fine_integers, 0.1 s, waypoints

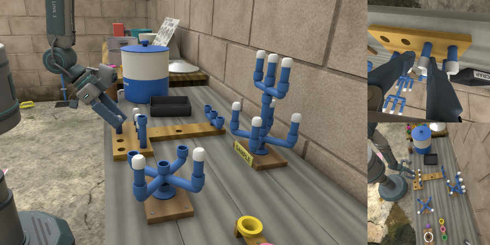R 419 -346 66, 53 -38 -75, 58 82 0, 32. Camera 101 -1097 401, 56 73 -40, 80 -60 2
41887,-34569,6579,7432,23301,-2779,3156

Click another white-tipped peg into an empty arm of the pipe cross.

41840,-34501,6525,7486,23287,-2870,3156
